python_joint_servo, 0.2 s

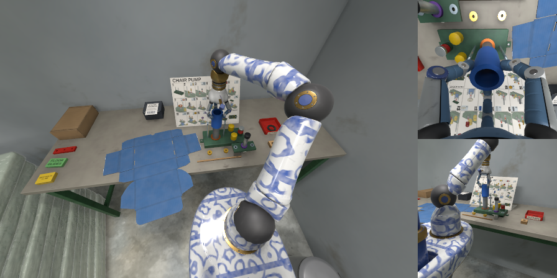R joints -134 -41 -104 86 -40 83 -27, 535 6 211, 0 0 -100, 54 84 0, 52, tips 0 -34 146, 28 17 146, -30 18 146. Torso joints 481. Base. Head -10 51. Camera 15 138 679, 61 -11 -78, -17 -99 0
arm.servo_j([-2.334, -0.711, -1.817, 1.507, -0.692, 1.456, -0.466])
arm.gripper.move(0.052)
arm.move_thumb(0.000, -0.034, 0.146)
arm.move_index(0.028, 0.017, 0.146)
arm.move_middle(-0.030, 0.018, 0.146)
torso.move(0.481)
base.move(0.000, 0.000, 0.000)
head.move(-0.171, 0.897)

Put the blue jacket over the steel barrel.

arm.servo_j([-2.333, -0.715, -1.820, 1.516, -0.696, 1.446, -0.462])
arm.gripper.move(0.037)
arm.move_thumb(0.000, -0.018, 0.140)
arm.move_index(0.008, 0.006, 0.138)
arm.move_middle(-0.009, 0.006, 0.138)
head.move(-0.173, 0.894)
